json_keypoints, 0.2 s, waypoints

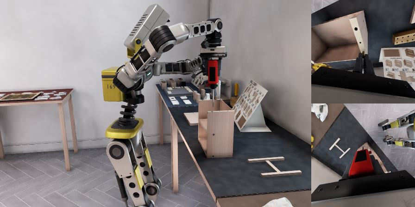R 443 -139 1240, 1 0 -100, -97 23 -1, 42. L 458 155 1076, 29 -7 -95, 23 97 0, 6. Base. Camera 420 -1414 1432, -19 95 -25, 98 18 -3
{"right": {"points": [441.8, -138.0, 1359.7, 473.1, -145.7, 1240.0, 413.0, -131.5, 1239.3]}, "left": {"points": [422.4, 162.9, 1190.5, 460.5, 167.2, 1076.1, 454.5, 141.8, 1076.1]}, "base": [0.0, 0.0, 0.000]}

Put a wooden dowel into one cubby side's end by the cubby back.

{"right": {"points": [441.9, -138.0, 1360.7, 468.5, -144.6, 1241.1, 417.9, -132.5, 1240.4]}, "left": {"points": [419.1, 162.3, 1186.0, 455.1, 163.2, 1071.1, 450.4, 143.6, 1071.2]}, "base": [-0.2, -0.1, 0.000]}
